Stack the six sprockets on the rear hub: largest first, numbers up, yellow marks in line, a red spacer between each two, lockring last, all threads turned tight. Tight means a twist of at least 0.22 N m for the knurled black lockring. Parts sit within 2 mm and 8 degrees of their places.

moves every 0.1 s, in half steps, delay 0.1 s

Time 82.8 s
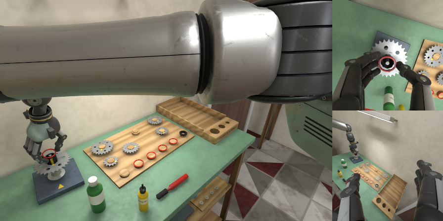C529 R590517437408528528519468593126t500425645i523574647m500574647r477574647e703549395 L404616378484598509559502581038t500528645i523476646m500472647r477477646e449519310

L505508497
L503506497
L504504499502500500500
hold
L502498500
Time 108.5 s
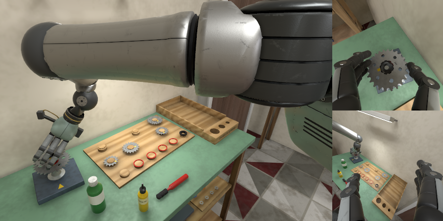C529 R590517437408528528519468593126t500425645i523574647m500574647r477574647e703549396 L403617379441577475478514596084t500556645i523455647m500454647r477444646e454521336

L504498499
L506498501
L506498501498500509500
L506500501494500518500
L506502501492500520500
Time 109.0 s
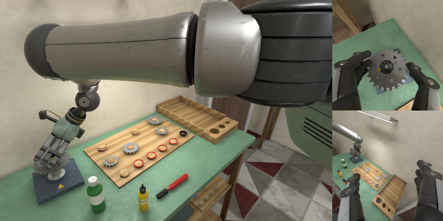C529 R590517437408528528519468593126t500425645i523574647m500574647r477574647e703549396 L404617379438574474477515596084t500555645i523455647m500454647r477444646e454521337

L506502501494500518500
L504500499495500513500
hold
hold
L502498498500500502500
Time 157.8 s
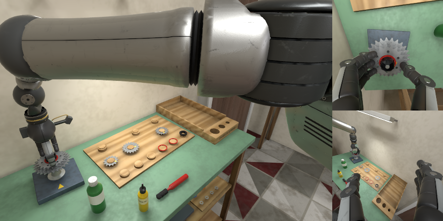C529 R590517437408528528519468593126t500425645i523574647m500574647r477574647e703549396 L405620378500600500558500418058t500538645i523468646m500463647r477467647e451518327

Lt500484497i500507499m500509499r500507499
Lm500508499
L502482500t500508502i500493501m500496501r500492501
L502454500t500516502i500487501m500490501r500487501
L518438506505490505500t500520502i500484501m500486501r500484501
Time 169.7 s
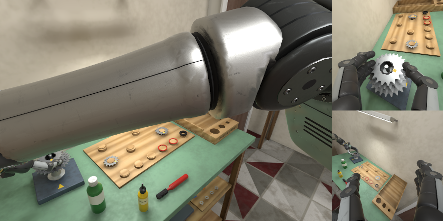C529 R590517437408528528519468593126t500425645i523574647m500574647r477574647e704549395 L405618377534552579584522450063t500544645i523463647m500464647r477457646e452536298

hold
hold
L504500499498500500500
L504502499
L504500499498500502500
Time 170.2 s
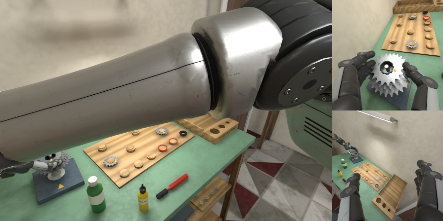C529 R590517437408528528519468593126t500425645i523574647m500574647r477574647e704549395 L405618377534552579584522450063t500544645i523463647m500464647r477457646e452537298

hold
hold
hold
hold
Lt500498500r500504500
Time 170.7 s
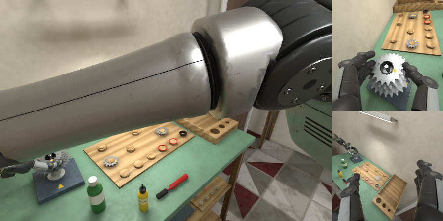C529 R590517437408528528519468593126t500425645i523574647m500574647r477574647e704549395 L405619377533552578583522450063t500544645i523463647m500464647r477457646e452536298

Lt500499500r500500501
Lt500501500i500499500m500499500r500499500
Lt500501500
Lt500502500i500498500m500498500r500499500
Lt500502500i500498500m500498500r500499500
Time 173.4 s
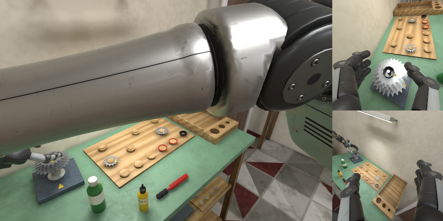C529 R590517437408528528519468593126t500425645i523574647m500574647r477574647e704549395 L405610377533553578583522450079t500549645i523452647m500453647r477452647e451529293

L503496497t500504502i500491500m500496501r500492500
Lt500512503i500478498m500487502r500476498
Lt500520502i500456489m500479501r500461492
Lt500522499i500459487m500478499r500459487
Li500472488r500471487
Lt500510497i500488492r500484490
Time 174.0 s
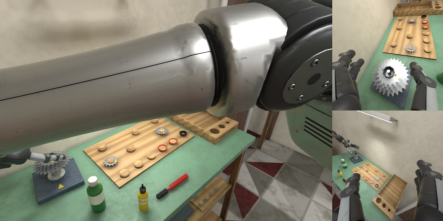C529 R590517437408528528519468593126t500425645i523574647m500574647r477574647e704549395 L405610377533552578583522450117t500567647i523414640m500433648r477416641e451529293

Lt500504499i500491493r500491493
hold
L508494500498500500500t500498500m500502500
L535482513491500506500t500494500m500505500
L568470531484502512500t500491500m500508500
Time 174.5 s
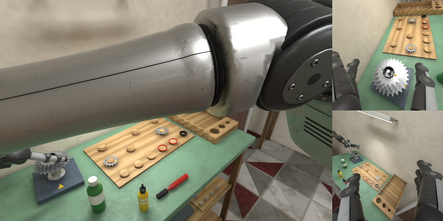C529 R590517437408528528519468593126t500425645i523574647m500574647r477574647e704549395 L405610377533553578583522450126t500575645i523397629m500426647r477398630e451529293

L593470542479504515500t500490499m500510499
L599480544479504515500t500490499m500510499
L602490546478504513500t500492499m500510499
L600496546478504513500t500493500m500510500
L600498546478506513500t500494500m500511500
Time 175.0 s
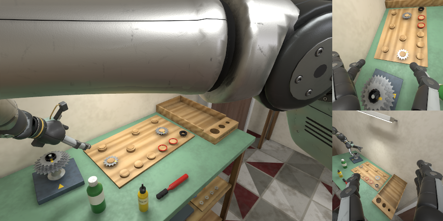C529 R590517437408528529519468593126t500425645i523574647m500574647r477574647e704549395 L428605388528570566579522443103t500561645i523397629m500441646r477398630e450510289

L602502546478506513500t500494500m500511500
L601504544476506513500t500493500m500512497
L599508544476506513500t500492500m500512492e501606543
L600512546476506513500t500492500m500512488e506610566
L600514548478506511500t500491498m500510487
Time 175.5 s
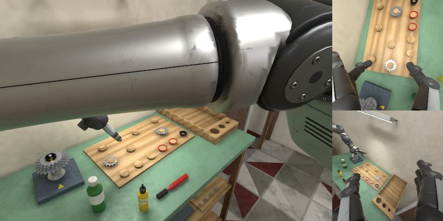C529 R590517437408528528519468593126t500425645i523574647m500574647r477574647e704549396 L452607399521583551574520436080t500554645i523397629m500457645r477398630e450524294

L600520546476506511500t500491495m500503493
L597526545476506513500t500491492m500502496e527574619
L596530545476506513500t500491489e528542623
L596536545476506511500t500495493e532520630
L591546542476506511500t500497494e538504631
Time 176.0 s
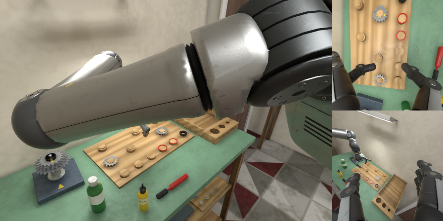C529 R590517437408528529519468593126t500425645i523574647m500574647r477574647e704549395 L478613411513594531569514429055t500541640i523397629m500468632r477398630e456545321

L582556538476506511500t500498495e545496625
L568566531478506511500t500498495e551492616
L552572524478506511500t500499501i500501501m500502499e555490603
L532564514482504510500t500497502i500503502m500508497r500504503e550492581
L515548505487504507500t500499500i500501500m500500499r500499500e539494557
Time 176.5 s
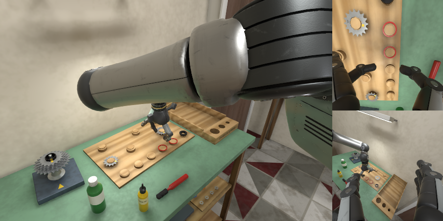C529 R590517437408528529519468593126t500425645i523574647m500574647r477574647e704549395 L500630422504600507563503422048t500534629i523397629m500469631r477398630e468544352

L506528499493502504500t500499498i500499499m500498501e520492528
L502512498e509492514
Lm500498501
hold
hold
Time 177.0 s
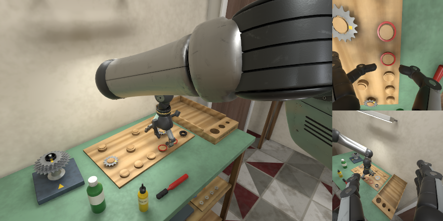C529 R590517437408528528519468593126t500425645i523574647m500574647r477574647e704549395 L502638423500600500562500421046t500533629i523397629m500469631r477398629e473542360

hold
hold
L498498498
L497500497
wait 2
L500498498
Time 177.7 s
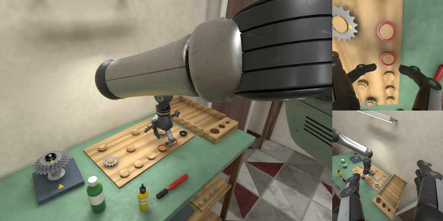C529 R590517437408528528519468593126t500425645i523574647m500574647r477574647e704549395 L502638423500600500562500421047t500533629i523397629m500469631r477398629e473542360

hold
L500512498
L500536498
L499546496
L499532496
L500514498
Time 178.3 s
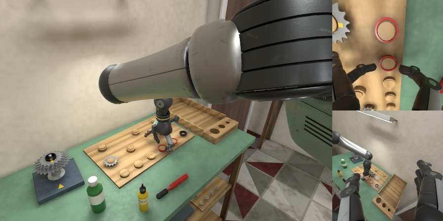C529 R590517437408528528519469593126t500425645i523574647m500574647r477574647e704549395 L502645423500600500562500421047t500533629i523397629m500469631r477398629e475545360

L502504498
L502500498
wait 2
Lt500498500m500504500
Lt500494500m500505500
Lt500491500m500505500
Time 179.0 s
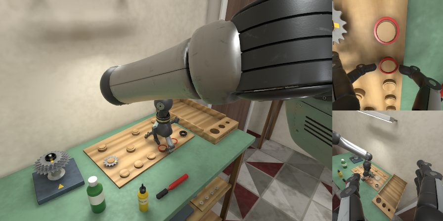C529 R590517437408528528519468593126t500425645i523574647m500574647r477574647e704549395 L502646423500600500562500421047t500533629i523397629m500469631r477398629e475546360

Lt500494500m500505500
Lt500495500m500505500
Lt500501499m500502499
Lt500498498i500504503m500505497r500503503
Li500506505r500506505
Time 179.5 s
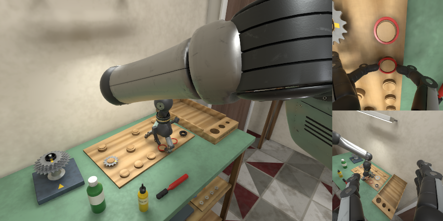C529 R590517437408528528519468593126t500425645i523574647m500574647r477574647e704549395 L502646423500600500562500421036t500527630i523397629m500474631r477398629e475546360

L500500498t500496498i500506505m500505498
Li500506505r500506505
Li500506505m500505499r500506505
Li500507505r500507505
Li500507504r500507505
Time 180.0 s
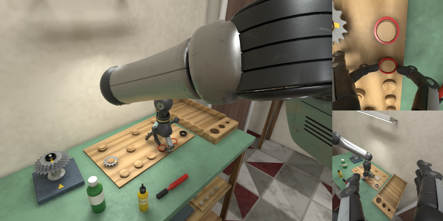C529 R590517437408528528519469593126t500425645i523574647m500574647r477574647e704549395 L502646423500600500562500421036t500528629i523404635m500475630r477404635e475546360

L500498498
L500494498i500505503r500504503
L500486498i500506503
L500480498r500501500
L502476498r500498499
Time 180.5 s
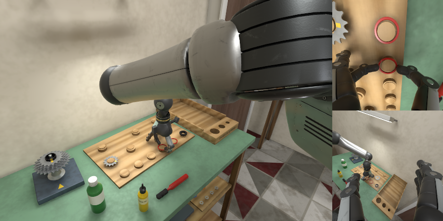C529 R590517437408528528519469593126t500425645i523574647m500574647r477574647e704549395 L502645423500600500562500421036t500528629i523414641m500475631r477412641e475545360

L502478498
L500482498t500497499r500501500
L500488498r500499499
hold
hold
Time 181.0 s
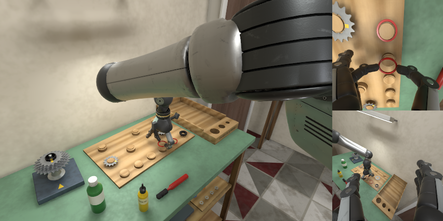C529 R590517437408528528519468593126t500425645i523574647m500574647r477574647e704549395 L502641423500600500562500421036t500528629i523418643m500475631r477414642e474544360

hold
L497472497e495480505
L491444494498502502500e485452507
L472424485e471428498
L456420475498500502500e465418489
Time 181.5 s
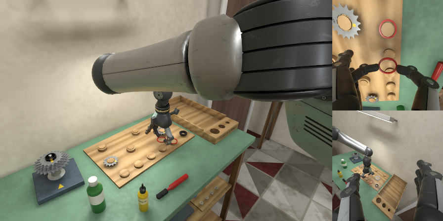C529 R590517437408528528519469593126t500425645i523574647m500574647r477574647e704549395 L500633422499600500561500421036t500528629i523418643m500475631r477414642e472539360

L436422469497498505500e465416479
L427434463e467430470
L419446458497500503500e466446456
L413456457e468450458
L411464458497500503500e475458458
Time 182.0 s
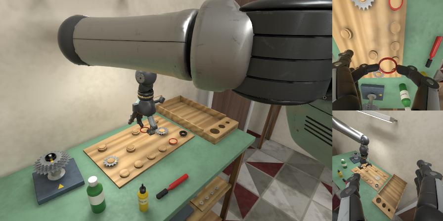C529 R590517437408528528519468593126t500425645i523574647m500574647r477574647e704549395 L481615413496600498561501421036t500528629i523418643m500475631r477414642e461519352

L411468456e475472452
L408474454499500504500e477480450
L408480454497500505500e481482457
L406482455497500505500e486480462
L408488454497500505500e489486466
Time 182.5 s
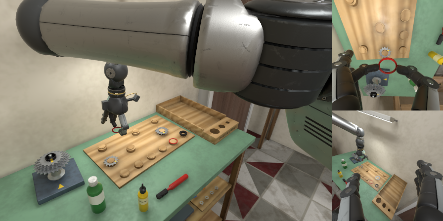C529 R590517437408528528519468593126t500425645i523574647m500574647r477574647e704549395 L456608402493600496561501421036t500528629i523418643m500475631r477414642e454511338

L408492454e488498464
L408496454499500504500e491500467
L406500453497500505500
L406502455497500505500
L408508454499500504500
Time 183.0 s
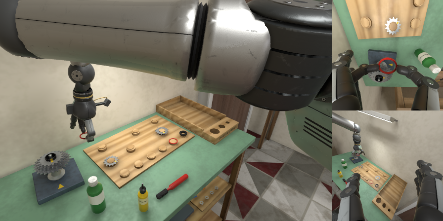C529 R590517437408528528519468593126t500425645i523574647m500574647r477574647e704549396 L430608390490599494561501421036t500528629i523418643m500475631r477414642e451509328

L411514456499500504500
L415522457497500505500
L425528463
L449532472499500504500
L470530482
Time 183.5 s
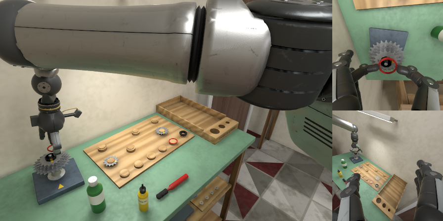C529 R590517437408528528519468593126t500425645i523574647m500574647r477574647e704549396 L407614379488599492561501421036t500528629i523418643m500475631r477414642e451513326

L488520492
L499508496
hold
L504496499500500502500
L502496500
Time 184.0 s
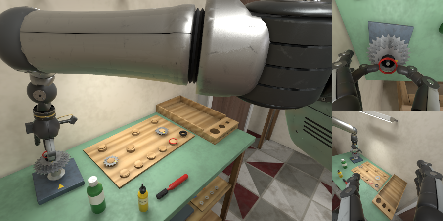C529 R590517437408528528519468593126t500425645i523574647m500574647r477574647e704549396 L404618378486599492561502421036t500528629i523418643m500475631r477414642e451515327

hold
L503500497
L506504499
L506508499498500500500
L504508499
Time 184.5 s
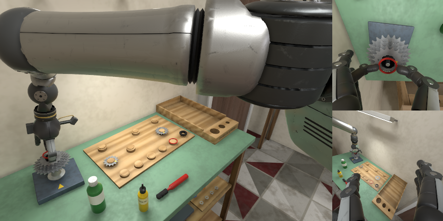C529 R590517437408528528519468593126t500425645i523574647m500574647r477574647e704549396 L404619378486599492561502421036t500528629i523418643m500475631r477414642e451515327

L502504500
L502500500
hold
L501498496
L499498494502500500500
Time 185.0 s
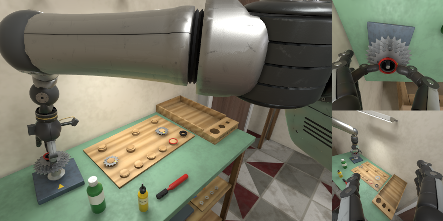C529 R590517437408528528519468593126t500425645i523574647m500574647r477574647e704549396 L404620378486599491561502421036t500528629i523418643m500475631r477414642e451516329

L499498496507500494500
L499498496512500487500m500506497
L501500496513500483500
L502502498511500485500
L502500500508500490500
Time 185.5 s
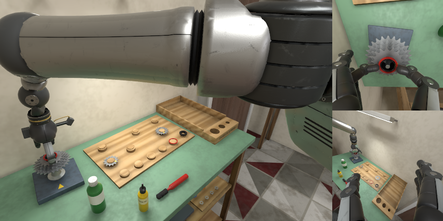C529 R590517437408528528519468593126t500425645i523574647m500574647r477574647e704549396 L404621378496600499561502421035t500528629i523418643m500475630r477414642e451517326

L504498499505500495500
hold
hold
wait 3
L506496499
hold
